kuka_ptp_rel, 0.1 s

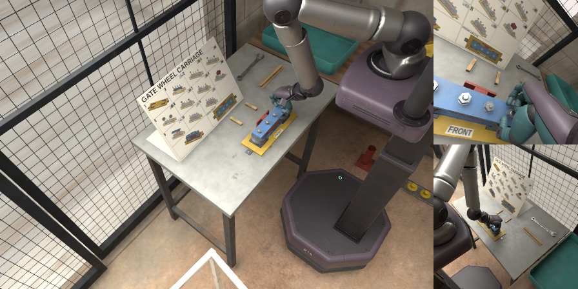R joints -37 75 -7 127 26 -50 28, 360 85 863, 0 0 -100, 97 -24 0, 13, tips 17 27 107, 17 67 107, 7 43 74, -10 40 66, -21 39 59. Torso joints 886. Base. Camera -75 899 1883, 42 -42 -81, -76 -65 -6

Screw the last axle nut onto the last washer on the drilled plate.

PTP_REL {A1 1.81, A2 0.95, A3 -0.89, A4 0.85, A5 -2.66, A6 -1.88, A7 0.99}
GRIP(12.4)
